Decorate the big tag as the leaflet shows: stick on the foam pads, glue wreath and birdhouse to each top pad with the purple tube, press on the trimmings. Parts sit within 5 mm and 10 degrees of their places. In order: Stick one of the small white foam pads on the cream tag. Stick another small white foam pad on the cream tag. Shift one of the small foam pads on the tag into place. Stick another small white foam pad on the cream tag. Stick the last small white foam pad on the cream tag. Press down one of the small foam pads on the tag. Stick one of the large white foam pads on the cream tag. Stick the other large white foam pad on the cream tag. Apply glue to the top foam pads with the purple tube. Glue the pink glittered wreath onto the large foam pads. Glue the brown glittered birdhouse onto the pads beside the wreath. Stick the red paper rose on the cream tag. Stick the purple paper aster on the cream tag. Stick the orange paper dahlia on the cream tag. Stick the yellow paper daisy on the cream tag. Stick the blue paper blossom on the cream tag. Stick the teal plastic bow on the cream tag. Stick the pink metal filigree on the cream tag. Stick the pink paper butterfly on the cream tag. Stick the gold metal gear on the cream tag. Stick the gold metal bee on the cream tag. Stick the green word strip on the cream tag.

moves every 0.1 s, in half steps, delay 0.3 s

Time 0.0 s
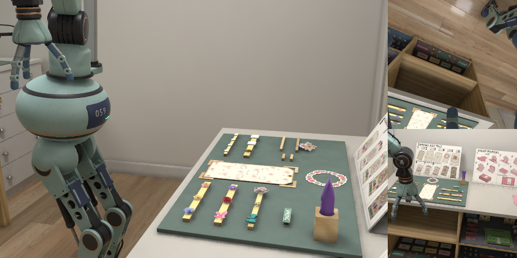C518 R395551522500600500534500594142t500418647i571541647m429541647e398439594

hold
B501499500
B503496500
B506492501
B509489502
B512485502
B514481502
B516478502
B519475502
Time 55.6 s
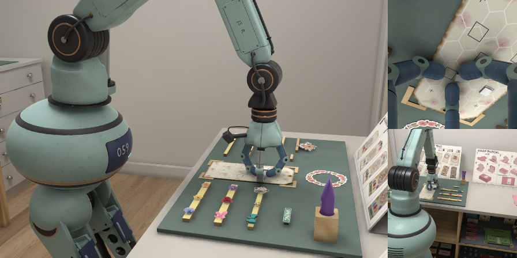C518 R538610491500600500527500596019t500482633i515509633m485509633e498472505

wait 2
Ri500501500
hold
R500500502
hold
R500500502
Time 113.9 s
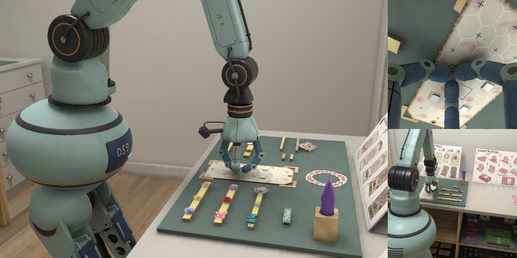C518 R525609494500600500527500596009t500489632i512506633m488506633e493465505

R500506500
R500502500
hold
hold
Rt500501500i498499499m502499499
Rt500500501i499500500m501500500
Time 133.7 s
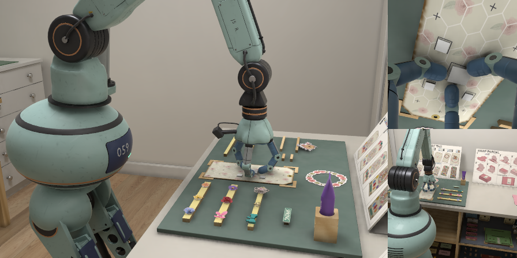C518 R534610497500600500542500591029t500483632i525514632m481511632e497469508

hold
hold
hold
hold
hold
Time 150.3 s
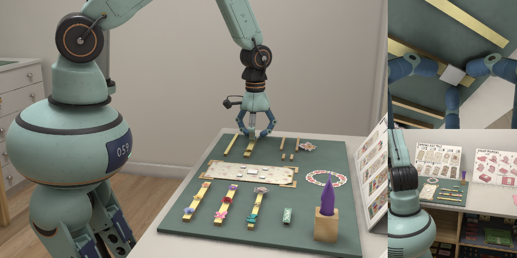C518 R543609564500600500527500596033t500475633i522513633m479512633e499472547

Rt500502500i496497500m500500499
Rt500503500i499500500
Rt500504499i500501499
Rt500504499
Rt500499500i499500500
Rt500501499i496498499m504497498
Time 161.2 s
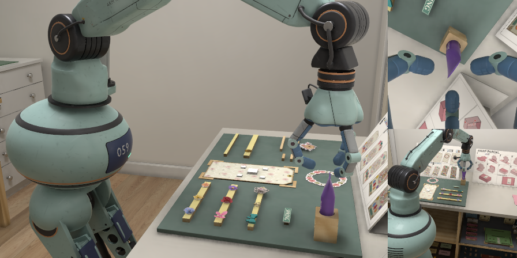C518 R557579424500600500596500473046t500469633i527516632m473515633e494489476

R500548502
R500540500
R500530500
R500516500
R500508500
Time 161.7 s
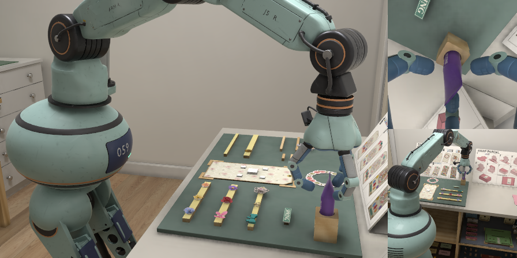C518 R558592424500600500596500473046t500469633i527516632m473515633e495495475

hold
hold
R500500500t500503500i496497500m505497500
hold
Rt500503500i496498500m505497500
Rt500506500i496498500m505497500
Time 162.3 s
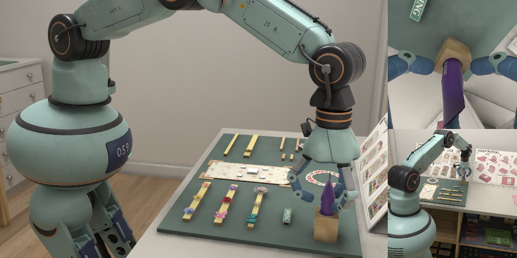C518 R558594424500600500596500473046t500469633i527515632m473515633e496496475

Ri496498500m505497500
Rt500504500i496498500m505497500
Rt500503500i496498500m505497500
Rt500503500i496498500m505497500
Rt500504500i496497500m505497500
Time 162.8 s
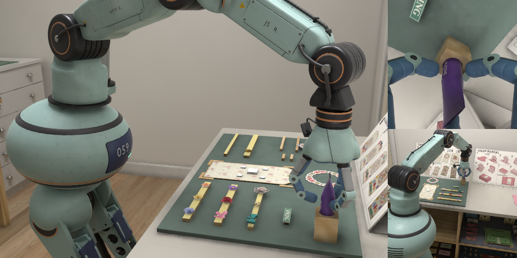C518 R558594424500600500596500473028t500477633i520511632m482510633e496496475

Rt500504500i496497500m505497500
Rt500500499i499499499m502499498
Rt500502498i496498497m504498496
R500502500
hold
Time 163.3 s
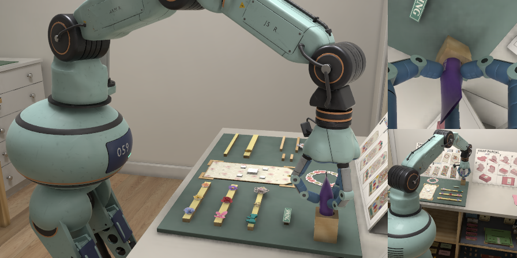C518 R558594424500600500596500473021t500480633i516509633m486508634e496496475

Rm503498498
hold
hold
R500496500
R500490500
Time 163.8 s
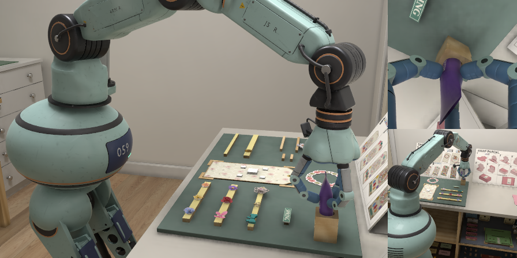C518 R558594424500600500596500473020t500480633i516509632m487507632e496496475

R500480500
R500470500
R498452502
R497438508
R488446539
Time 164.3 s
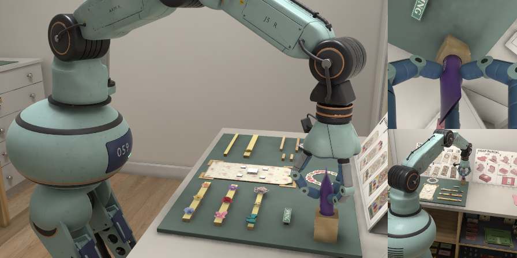C518 R558590424500600500596500473020t500480633i516509632m487507632e495494475

R479464572
R473480591
R471492595
R471500595
R471506597
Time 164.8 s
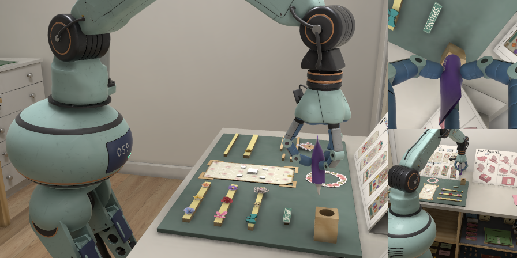C518 R554578438500600499596499473020t500480633i516509632m487507632e491476484

R471510597
R471514595
R471518593
R473520591
R475526589
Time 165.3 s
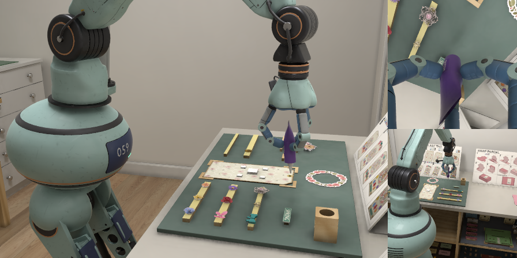C518 R545581467500600499596500473020t500480633i516509632m487507632e487463497

R476530583
R480534566
R485534548i497498498m503499499
R491528527
R497520510
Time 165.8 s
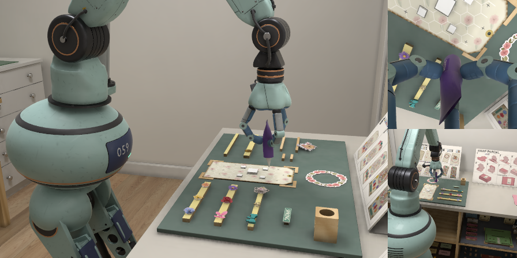C518 R539588487500600499596500473020t500480633i516509632m487507632e487459507

R500510502502500500500
Rt500502499m502499499
R500500500t500501499i498499499
hold
hold
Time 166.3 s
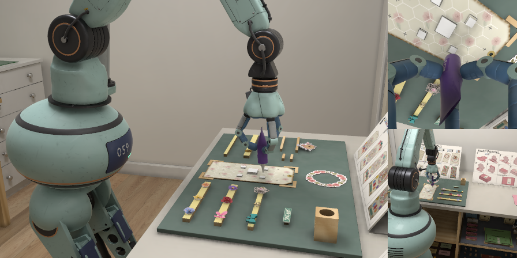C518 R538592490500600500596500473020t500480633i516509632m486508633e489460508

R500506500
R498512502
R498514502
hold
R500504500
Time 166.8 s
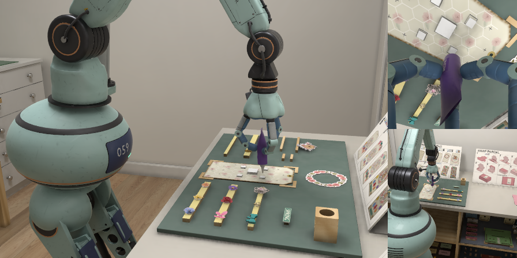C518 R538594491500600500596500473021t500479632i516509632m486508633e489461507

hold
R500496500
R498490500
R488486503
R475486507
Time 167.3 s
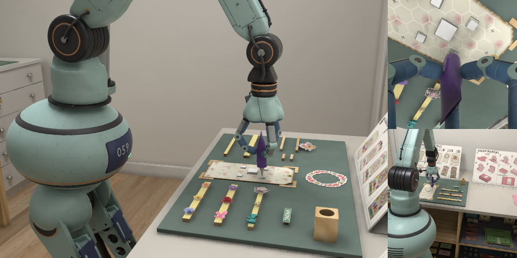C518 R538595491500600500596500473021t500479632i516509632m486508633e490462507

R457490510
R447496513
R451502513
R461506510
R480504504
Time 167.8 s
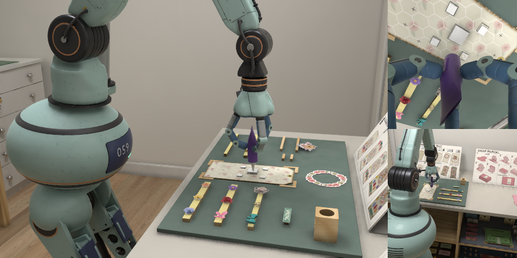C518 R530592493500600500596500473021t500479632i516509632m486508633e485456509

hold
R498500500
hold
hold
R500506500
R502512500
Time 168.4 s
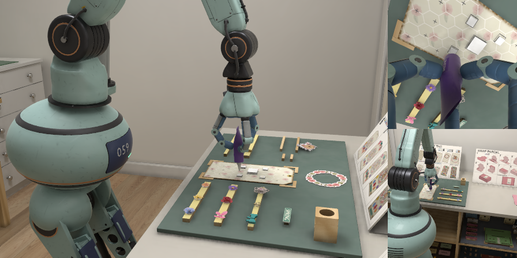C518 R524593494500600500596500473021t500479632i516509632m486508633e483455509

R502512500
R500506500
R500502500m502498498
hold
R500496500
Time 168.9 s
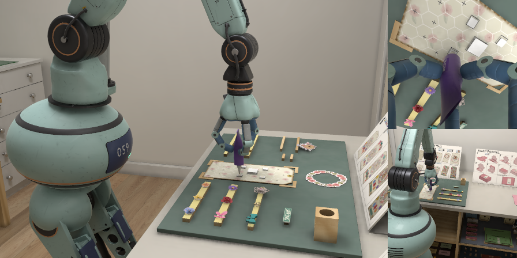C518 R524595494500600500596500473021t500479632i516509632m486508633e484456508

R500490502
R503486512
R507486525
R510490543
R515496555
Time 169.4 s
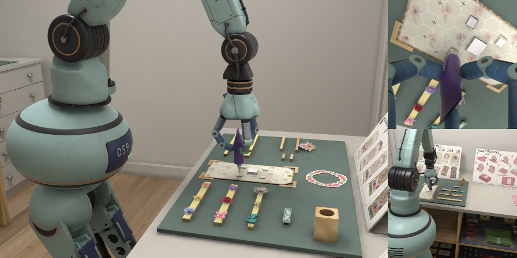C518 R525593496500600500596500473020t500479632i516509632m486507632e483455509

R515502549
R510508537
R504510520i497498498m502499499
R503512506
R500510500
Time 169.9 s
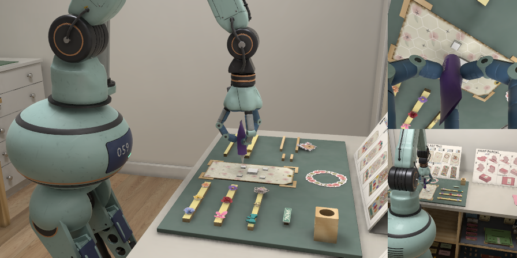C518 R528593508500600500596500473020t500479632i516509632m486507632e485455516

R500508500t500502499
hold
hold
R500494500
R502490500
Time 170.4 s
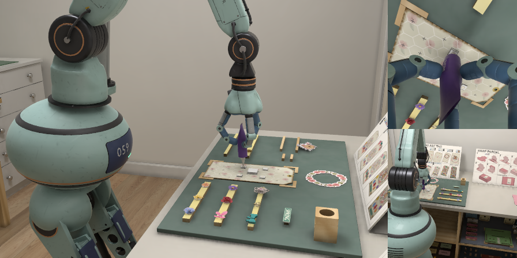C518 R528595508500600500596500473020t500479632i516509632m486507633e487456516

R512488497
R525486493
R543490488
R553496483
R551502483
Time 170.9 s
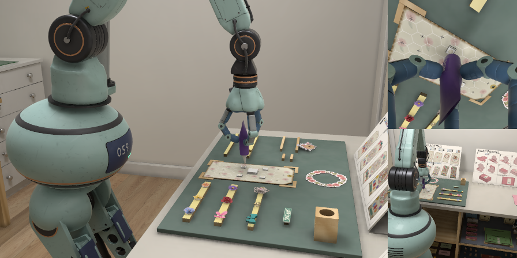C518 R532592507500600500596500473020t500479632i516509632m486507633e486456516

R537506488
R521510494
R506512499
R500510500
R498508500
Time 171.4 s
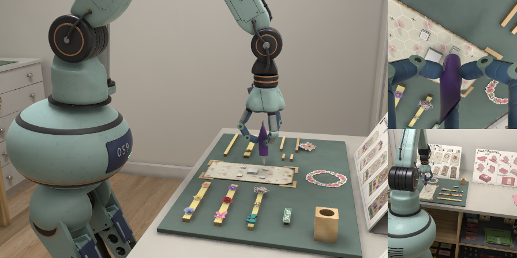C518 R542594504500600500596500473020t500479632i516509632m486507633e491461514

hold
hold
R500496500
R500490498
R494484497
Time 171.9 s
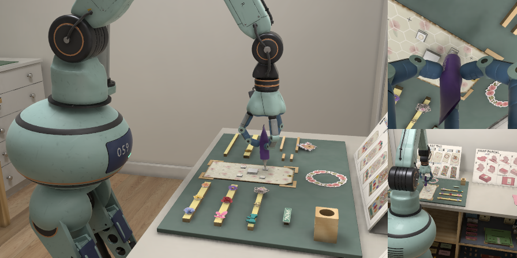C518 R542595504500600500596500473020t500479632i516509632m486507633e492462514

R483480492
R473486487
R466494481
R470502483
R477506488
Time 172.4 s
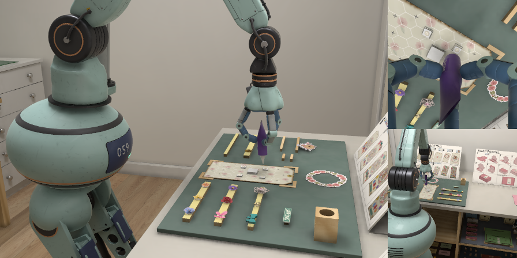C518 R537591502500600500596500473020t500479632i516509632m486507633e488458513

R485510495
R496512498
R500512500
R500508500
R500504500
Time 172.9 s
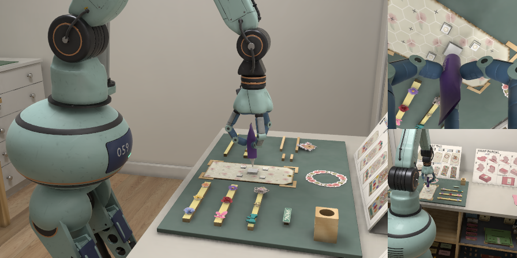C518 R533593499500600500596500473020t500479632i516509632m486507633e487458512

R500500500
R500494500
R500490500
hold
hold
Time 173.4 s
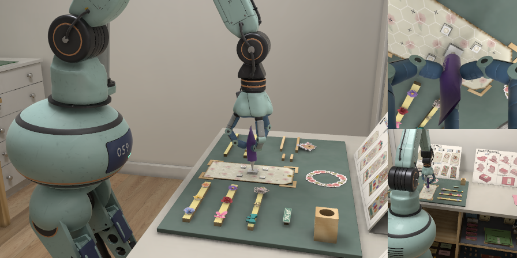C518 R533594499500600500596500473020t500479632i516509632m486507633e487458512

hold
R502488496
R505476487
R512466463
R522460438
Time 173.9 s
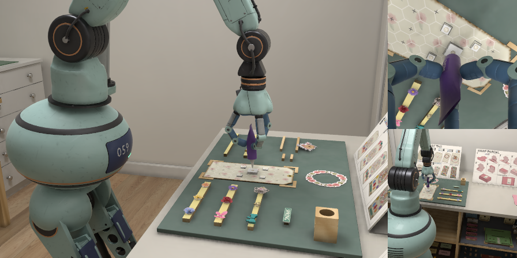C518 R533592499500600500596500473020t500479632i516509632m486507633e486457512

R528462419
R531470408
R533478402
R533484402
R534486400
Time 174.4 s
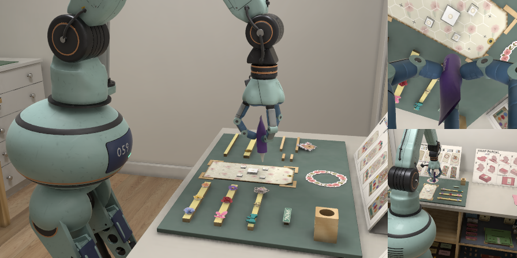C518 R540582479500600500596500473020t500479632i516509632m486507633e484457505

R534488400i497497498m503498498
R534492398
R532496400
R532498400
R533502402i498498499m502499499
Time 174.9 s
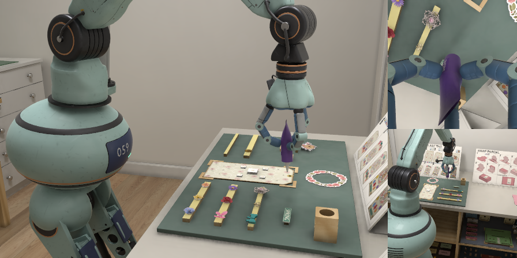C518 R549579451500600501596501473020t500479632i516508632m486507632e488467492

R531508406i497498498
R526512419
R519514444
R511514469
R505510487i498499499
